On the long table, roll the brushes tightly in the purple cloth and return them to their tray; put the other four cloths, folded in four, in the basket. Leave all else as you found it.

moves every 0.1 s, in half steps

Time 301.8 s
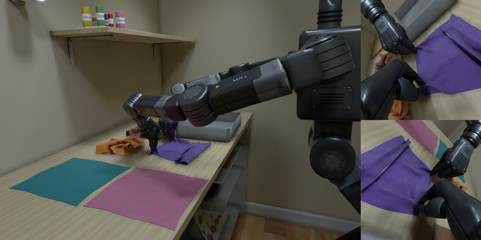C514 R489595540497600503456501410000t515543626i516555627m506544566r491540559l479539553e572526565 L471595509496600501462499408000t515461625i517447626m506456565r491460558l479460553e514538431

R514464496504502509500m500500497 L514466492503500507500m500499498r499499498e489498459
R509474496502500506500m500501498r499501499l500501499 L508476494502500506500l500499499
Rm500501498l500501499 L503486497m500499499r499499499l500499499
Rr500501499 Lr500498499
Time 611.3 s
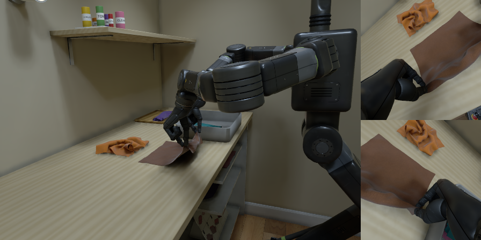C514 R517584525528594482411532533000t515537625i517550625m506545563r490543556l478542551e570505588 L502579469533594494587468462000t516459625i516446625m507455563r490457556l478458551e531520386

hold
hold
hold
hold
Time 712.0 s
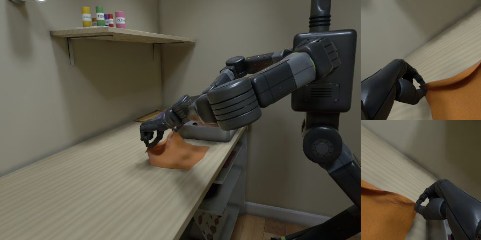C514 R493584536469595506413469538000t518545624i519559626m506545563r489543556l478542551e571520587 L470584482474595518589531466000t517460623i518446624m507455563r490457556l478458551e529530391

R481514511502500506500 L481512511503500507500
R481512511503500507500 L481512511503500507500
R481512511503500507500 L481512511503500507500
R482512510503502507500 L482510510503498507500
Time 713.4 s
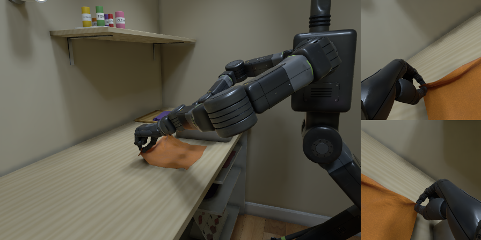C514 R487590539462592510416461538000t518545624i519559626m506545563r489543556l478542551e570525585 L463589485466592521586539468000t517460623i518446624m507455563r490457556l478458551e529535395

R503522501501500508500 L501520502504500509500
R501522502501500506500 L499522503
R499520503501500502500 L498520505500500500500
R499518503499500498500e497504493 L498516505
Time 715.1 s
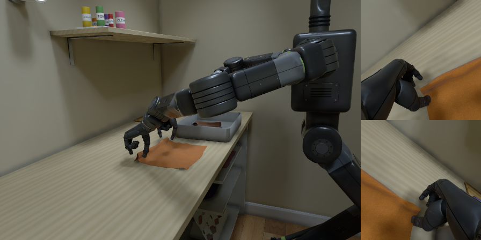C514 R482593541491600497408493539026t515518625i515576626m506544574r490541564l478539559e567520582 L458593487496599509592507463027t515482625i515424626m506456573r490460565l479461559e520526406

R506468498495498489500r500500502 L506468499495502489500i500501500
R514464496497498493500 L514464496497500493500
R519468494r500499501 L519466494498500494500
R515478495499500498500 L515476495
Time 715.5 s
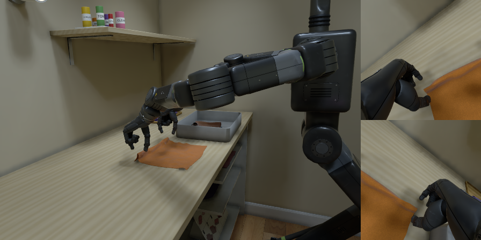C514 R484587540497600494408499538026t515518625i515576626m506543574r490541566l478539559e567516583 L460587486502600507592501462027t515482624i515425626m506456574r490460566l479461559e520522406

hold
hold
hold
R503498501
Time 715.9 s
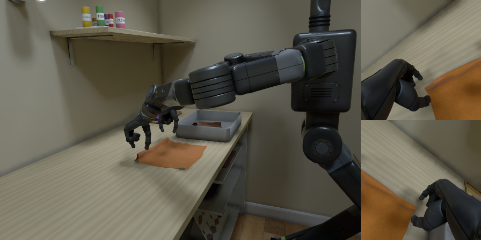C514 R485586540497600494408500538026t515518625i515576626m506543574r490540566l478539559e568515584 L460586486503600507592500462026t515482624i515425626m506456574r490460566l479461559e520522405

R506496499 L506496499
R515498495 L518498492
R526500489499502498500 L533500486
R537502484498502496500 L543500479499500498500
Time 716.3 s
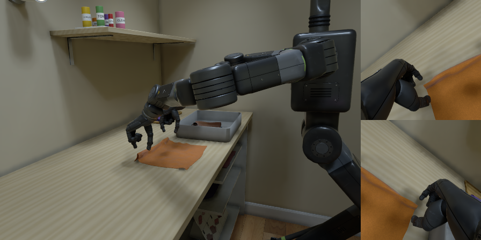C514 R487586538498600494408500538026t515518625i515576626m506543574r490540566l478539559e568516584 L463586485503600507592500462026t515482624i515425626m506456574r490460566l479461559e521522403

R542502482e503496507 L551502476
R542510482499500498500e503498507 L552508475499498498500e517496469
R539518483499500498500 L550516479
R531524486 L539522483499500498500
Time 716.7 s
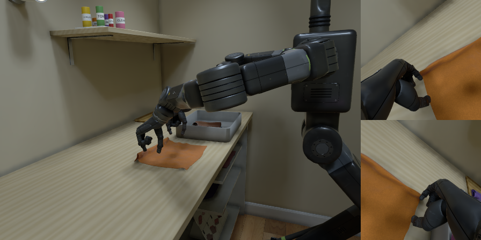C514 R494587535499600493408502539026t515518625i515576626m506543574r490540566l478539559e569516586 L472587480504600507593499463026t515482624i515425626m506456574r490460566l479461559e524521396

R523528492 L530532489
R512530497 L517534495
R506534499 L508534499
R502530499 L503528501
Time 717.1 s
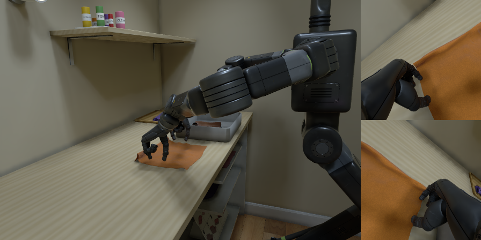C514 R498594533500600493408503539026t515518625i515576626m506543574r490540566l478539559e569520586 L477594478505600506593498462026t515482624i515425626m506456574r490460566l479461559e526524394

R503524501 L503524501
R503518501 L503516501
R503512501 L503512501
R504510500 L503510501
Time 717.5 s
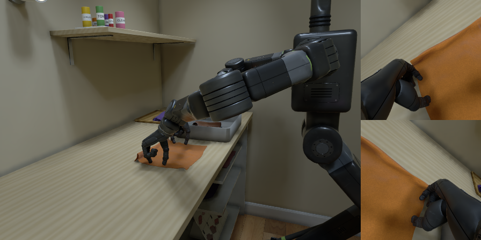C514 R498598533499600493408502539026t515518625i515575625m506543574r490540566l478539559e569522585 L477598478504600507593499462026t515482624i515425626m506456574r490460566l479461559e526526395

Li500499500
R503510501
Li500499500
hold
Rt500505500i500495500 Lt500495500i500505500
hold
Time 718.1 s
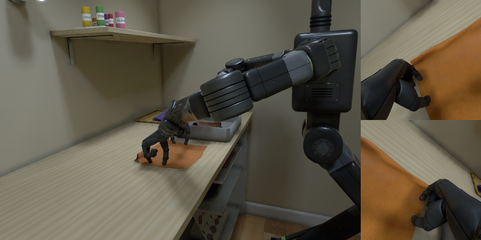C514 R498598533498600493408501539025t515519625i515575625m506543574r490540566l478539559e569523585 L477598478503600507593499462026t515482625i515426625m506456574r490460566l479461559e526526395

Rt500505500i500495500 Lt500495500
Rt500505500i500494500 Lt500495500i500505500
Rt500505500 Lt500495500i500506500
Rt500505500i500494500 Lt500495500
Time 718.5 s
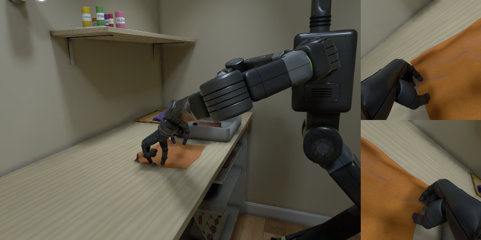C514 R497598533498600493408501539017t515525625i514572626m506543574r490540566l478539559e569523585 L477598478503600507593499462019t515476625i515429626m506456574r490460566l479461559e526526395

Rt500505500i501493500 Lt500495500i500506500
Rt500505500i501498500 Lt500495500i501507500
Rt500505500 Lt500495500i501507500
Rt500505500 Lt500495500i501508500
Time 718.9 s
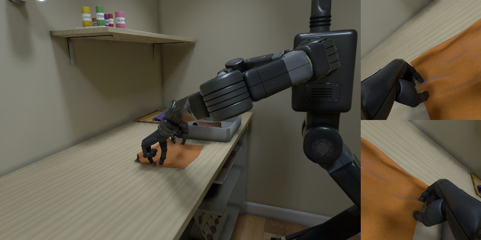C514 R497598533498600493408501539011t515531625i515570626m507543574r490540566l478539559e569523585 L476598478503600507593500462011t515471625i515434626m506456574r490460566l479461559e526526395

Rt500505500 Lt500495500i501508500
Rt500505500 Lt500495499i501508499
Rt500505500 Lt500495500i500503499
Rt500506500 Lt500495500
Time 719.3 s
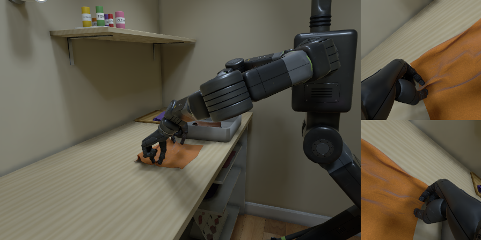C514 R498598533498600493408501539006t515536625i515571626m507543574r490540566l478539559e569522585 L477598478503600507593499462001t515465624i516441626m506456574r490460566l479461559e526526395

Rt500506500
Rt500506500 Lt500495500
Rt500507499 Lt500494500
Lt500494500
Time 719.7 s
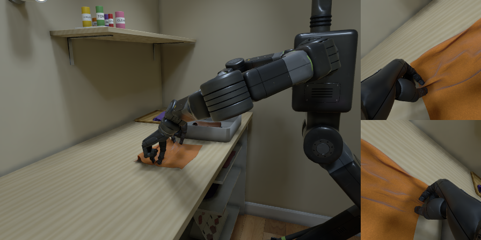C514 R498598533499600493408501539000t515542625i515571626m507543574r490540566l478539559e569522585 L477598478504600507593499462000t515461625i516440625m506456575r490460566l479461559e526526395

Ri500497499 Lt500494498i501504499
Rt500507497i501490498m500500499r500500499l501500499 Lt501487495i502512496m500500497r500500498l500499498
Rt501514493i502482495m500500497r500500497l501500497 Lt502480491i504520493r500500497l500500497
Rt502517491i503479494 Lt502479490i504521491m500500497r500500497l501500497
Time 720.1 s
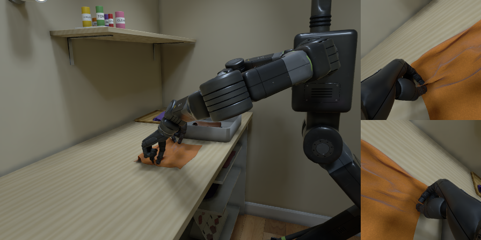C514 R498598533498600493408501539000t516549623i516566625m507543573r490540565l479539559e569523585 L477598478504600507593499462000t516458624i516441625m506456573r490460565l479461558e526526395

Rm500500497r500500497l501500497 Lm500500497r500500497l501500498
Rm500500497r500500497 Lt500480491m500500497r500500497l501499498
Rm500500497l500500498 Lm500500497r500500497l500500498
Rm500500497r500500497l500500498 Lm500500497r500500497l500500498
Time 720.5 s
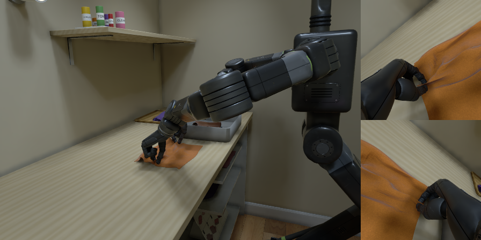C514 R498598533499600493408501539000t516549622i516564624m507544569r490540561l479539555e569523585 L477598478504600507593499462000t518457624i523443625m506456569r490460561l479460555e526526395

Rm500500497l500501498 Li497519492m500500497l500500498
Rm500500497r500501497l500501498 Lm500500497r500499497l500499498
Rm500500497l500501498 Lm500500497l500499498
R504506500m500500497r500501498 L504504500
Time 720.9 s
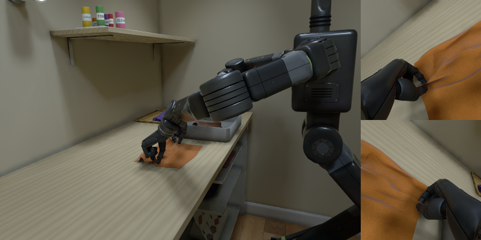C514 R498598533499600493408501539000t516549622i516564624m507544565r490540558l478540552e569523585 L477598478504600507593499462000t518457624i522442625m506456565r491459557l479460552e526526395

R506494499m500501498r500501499l500501499e497488499 L506494499m500499498r499499499l500499499
R508480499500500500500r500501499l500501499 L506480499498500501500
R508466499501498502500m500501499r500501499 L506466499r499498499
R511460500r500501499 L506458499499500503500
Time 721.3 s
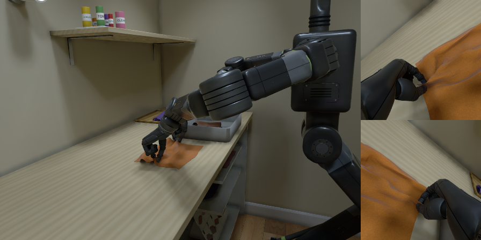C514 R498595533499600493408501539000t516549622i516563624m507545563r490542557l478541551e569520586 L477595478504600506593499462000t516457624i522443625m506455563r490458556l478459551e526525394

R513458499503498501500r499501499 L508456499
R511456500r499501499 L510456498501500502500
R511454495 L512456497
R513454494501500502500e501472506 L514454496501500502500e505478487
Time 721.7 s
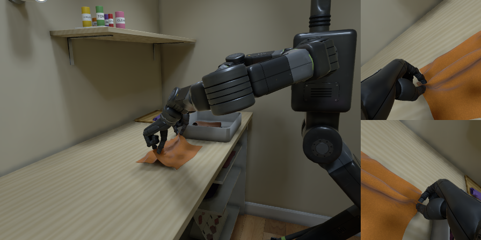C514 R500587533498600495407500538000t516549622i516563624m507545562r490543556l478542551e570515587 L479587477503600506593500462000t513455623i522444625m506455563r490457556l478459551e527522392

R517454495r500501500e502468506 L517452493i497518492e504474485
R519450494 L521450493
R523450492501500502500 L523450492
R525448491 L525448491501500502500t508483493
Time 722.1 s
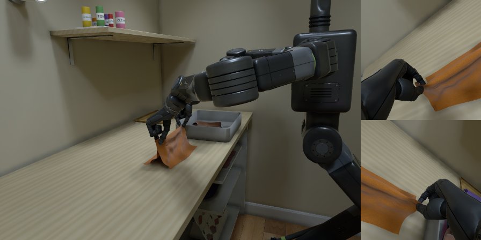C514 R504577531497600495407499538000t516549622i516563624m507545562r490543556l478542551e571509589 L482577476502600507593501463000t508454622i518443625m506455563r490457556l478459551e528517388

R528452490 L528450488
R533452486 L531452486
R537458484501500502500 L537458486499500503500i502519492
R539460485e503474501 L539460485
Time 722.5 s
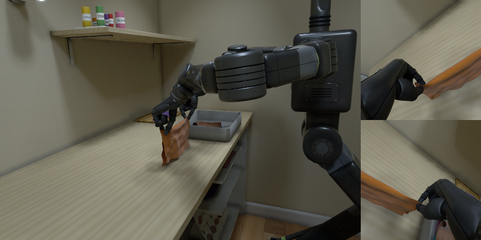C514 R510568528496600496407498538000t516549622i516563624m507545562r490543556l478542551e572505590 L488568473500600507593502463000t508454622i517443625m506455563r490457556l478459551e532514384

R541464484e503474501 L541464484
R541466484e501478497 L541466484
R540472483501500502500e502480499 L541470484501500502500
R541476484 L541476484
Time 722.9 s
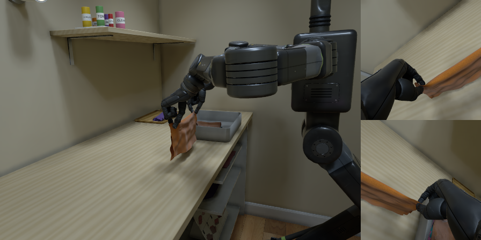C514 R517561525495600496407497538000t516549622i516563624m507545562r490543556l478542551e572500590 L496561469499600507593503463000t508454622i517443625m506455563r490457556l478459551e536512379

R540480483 L539480485
R539486483500500500500 L539484483500500500500
R537486484 L537486484
R536486487 L536488487501500502500
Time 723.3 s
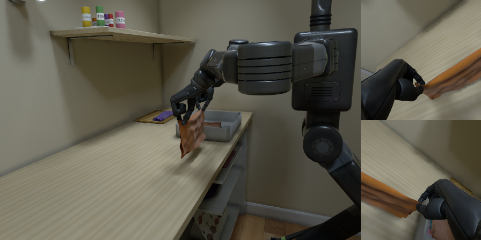C514 R525558521494600496408496538000t516549622i516563624m507545562r490543556l478542551e572498590 L503558466498600507593504463000t508454622i517443625m506455563r490457556l478459551e541510375

R534488488501500502500 L534488488
R532490488 L532488488
R521494493 L521492493
hold
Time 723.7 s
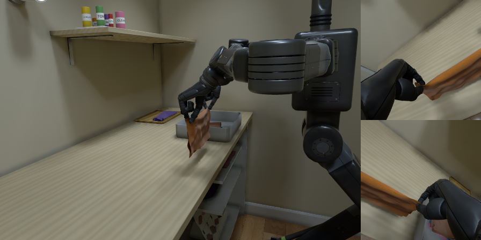C514 R531556519493600497408495538000t516549622i516564624m507545562r490543556l478542551e571497588 L509556464498600508593505463000t508454622i517443625m506455563r490457556l478459551e544509372

R501498502
hold
hold
hold
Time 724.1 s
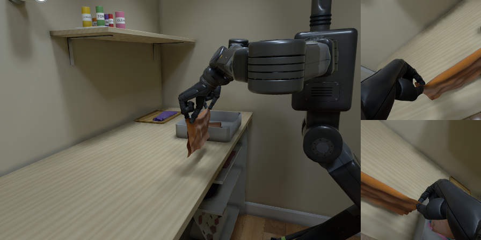C514 R531556519493600497408495538000t516549622i516564624m507545562r490543556l478542551e571497588 L509556464498600508593505463000t508454622i517443625m506455563r490457556l478459551e544509372

hold
hold
hold
hold
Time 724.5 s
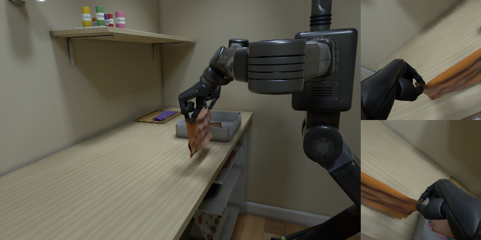C514 R531556519493600497408495538000t516549622i516564624m507545562r490543556l478542551e571497588 L509556464498600508593505463000t508454622i517443625m506455563r490457556l478459551e544509372

L503498501
hold
hold
hold
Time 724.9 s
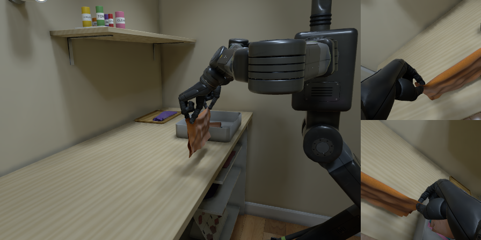C514 R531556519493600497408495538000t516549622i516564624m507545562r490543556l478542551e571497588 L509556464498600508593505463000t508454622i517443625m506455563r490457556l478459551e544509372

hold
hold
hold
hold
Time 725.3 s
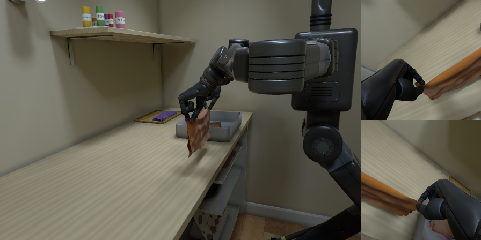C514 R531556519493600497408495538000t516549622i516564624m507545562r490543556l478542551e571497588 L509556464498600508593505463000t508454622i517443625m506455563r490457556l478459551e544509372

hold
R499510503e498500501 L499508503
R497522503e497506499 L495520504e496508502
R497528503 L493526505
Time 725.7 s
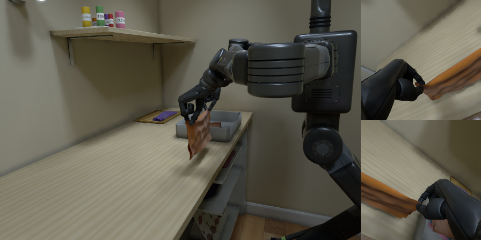C514 R530559519493600497408495538000t516549622i516563624m507545562r490543556l478542551e571498588 L509559464498600508593505463000t508454622i517443625m506455563r490457556l478459551e544511372

R495526504 L492524506
R495532504 L492530508
R493530505 L490530507
R490530507 L488530507
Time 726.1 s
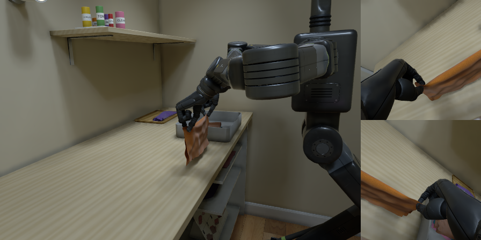C514 R529565520493600497408495538000t516549622i516564624m507545562r490543556l478542551e571502588 L506564465498600508593505463000t508454622i517443625m506455563r490457556l478459551e542512374

R484530509 L486530508
R481530512 L479528511
R478526514497500499500 L476526515
R474526516e502508506 L471526515499500498500
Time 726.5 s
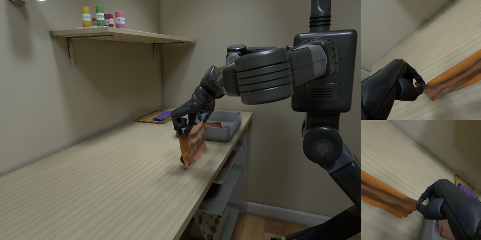C514 R525570521493600497408495538000t516549622i516564624m507545562r490543556l478542551e571506589 L503570466498600508593505463000t508454622i517443625m506455563r490457556l478459551e539514376

R470526515499500498500e500510500 L471526515
R468526516e499512498 L470528515499500498500
R470528515499500498500 L468526516499500498500
R470530517498500496500 L468528516498500496500
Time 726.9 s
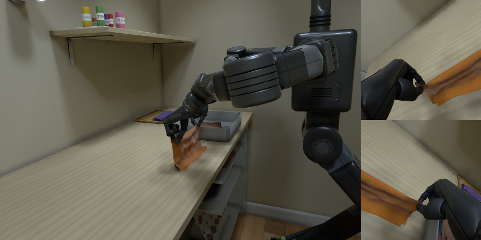C514 R519576524495600496407497538000t516549622i516563624m507545562r490543556l478542551e571508589 L496576469500600507593503463000t508454622i517443625m506455563r490457556l478459551e535517380

R468528516498500494500 L468528516498500496500
R468526516498500494500 L468526516498500496500
R470528515 L468526516498500494500
R470526517497498497500 L470526515498500494500
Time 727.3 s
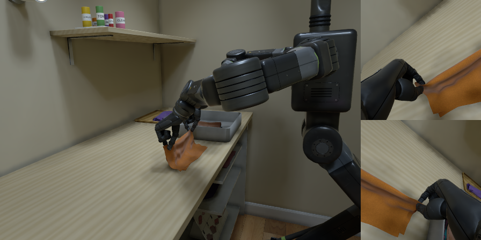C514 R511583527499600495407501538000t516549622i516563624m507545562r490543556l478542551e571512589 L489583473504600506593499462000t508454622i517443625m506455563r490457556l478459551e531519386

R470526515496498495500 L470526515498500496500
R470524515498500494500e494508492 L471524515498500496500e480504528
R471522515498500496500e490504487 L471522515498500494500
R471520515498500496500e493508490 L471520515498500494500
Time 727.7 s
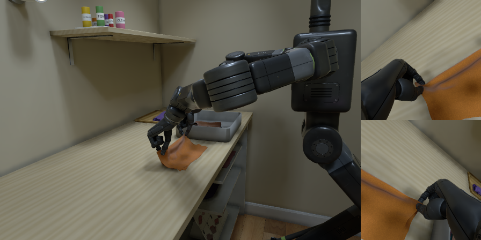C514 R505589530503600493407505537000t516549622i516563624m507545562r490543556l478542551e570514587 L482589476508600504593495462000t508454622i517443625m506455563r490457556l478459551e527520391

R473520514498500494500 L473520514498500496500
R475518513498500494500 L475518513498500496500
R478518514498500496500 L477516512498500494500
R478514514498500496500 L477514512498500494500
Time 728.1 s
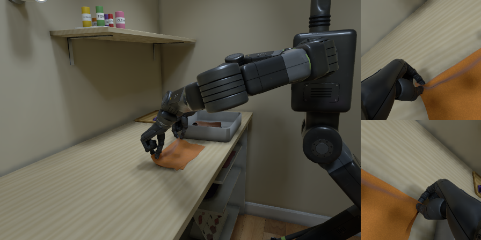C514 R499593533507599491408510537000t516549622i516563624m507545562r490543556l478542551e569517585 L477593478512599503592490462000t508454622i517443625m506455563r490457556l478459551e524522397

R477512512497500497500 L477512512498500496500
R477512512496500495500 L477512512498500496500
R481512511 L479510511498500496500
R488504507499500498500 L489504509
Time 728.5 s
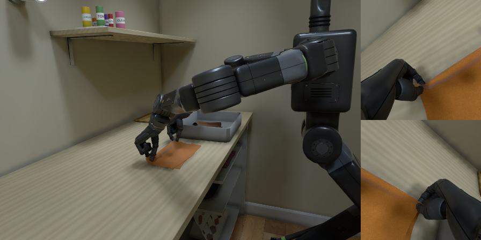C514 R494596535510599489408513537000t516549622i516563624m507545562r490543556l478542551e568519583 L472596480515599501592487462000t508454622i517443625m506455563r490457556l478459551e521523402

hold
L503496501
hold
R503498501
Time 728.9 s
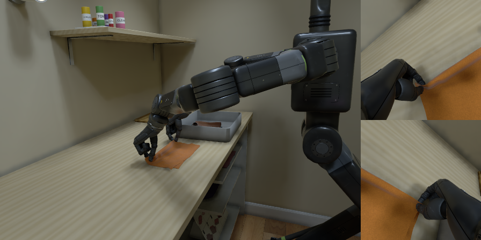C514 R494596535510599489408514536000t516549622i516563624m507545562r490543556l478542551e568519583 L471596481515599501592487462000t508454622i517443625m506455563r490457556l478459551e521524403

L499498503t509486495i502517493m500500501
L495498504t508500499i500505497m500502503r500501502l500501501
L493496505t508516502i499492500m500500506r500502505l501502506
L491494504499500503500t508521502i499487500m500501506r500502509l501502507
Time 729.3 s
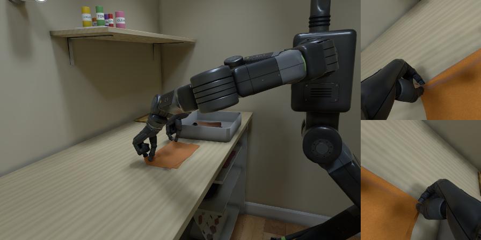C514 R494596535510599489408514536000t516549622i516563624m507545562r490543556l478542551e568519583 L470596481515599501592487462000t511459623i516443624m506456566r490459558l478460553e521524403

L490494507501500506500t505520501i498486501
L490492507503500507500t501510501i499493501m500500502l500500504
L492490506503500507500t500503500m500500502r500500502l500500502
L493486503502500506500t499499500i500501500m500500502
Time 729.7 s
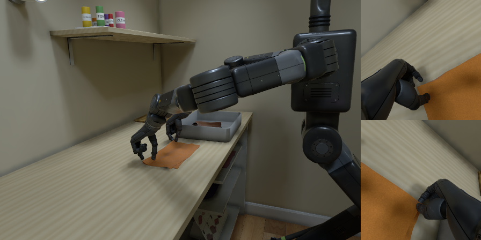C514 R494596535510599489408514536000t516549622i516563624m507545562r490543556l478542551e568519583 L467595482511599503592491462019t516477624i515430626m507456570r490460566l479461560e521524404

L495482504502500506500m500500502
L497478503502500506500m500500502
L501478502502500506500m500500502
L503480501m500500502
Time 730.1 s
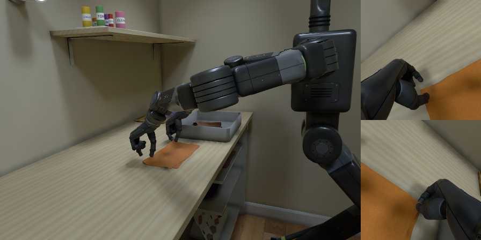C514 R494596535510599489408514536000t516549622i516563624m507545562r490543556l478542551e568519583 L466592483508600504592494462017t515476624i515430625m507457573r490460566l479461560e521523403

L504482500
L504484500499500503500
L504484500
L504484500
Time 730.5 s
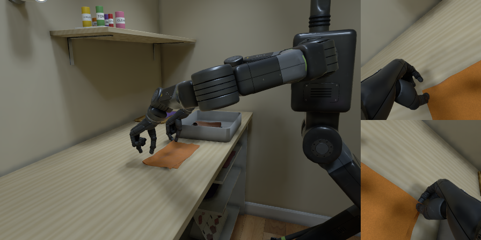C514 R494596535510599489408514536000t516549622i516563624m507545562r490543556l478542551e568519583 L466589483506600504592496462017t515476624i515430625m507457574r490460566l479461560e521522402

L512484493503500501500
L525484483505502502500
L539486470505504502500e522486456
L550490465505506502500
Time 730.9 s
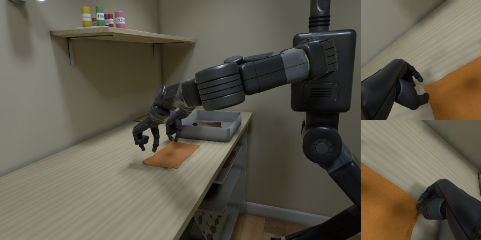C514 R494596535510599489408514536000t516549622i516563624m507545562r490543556l478542551e568519583 L471586479505600507592498461017t515476624i515430625m507457574r490460566l479461560e524521396

L556498463
L557508465
L554512468
L549512472
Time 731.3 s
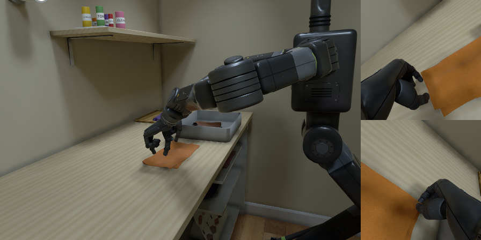C514 R494596535510599489408514536000t516549622i516563624m507545562r490543556l478542551e568519583 L480587473504600508591500459017t515476624i515430625m507457574r490460566l479461560e530520387

L535508480
L518502492
hold
L503498501
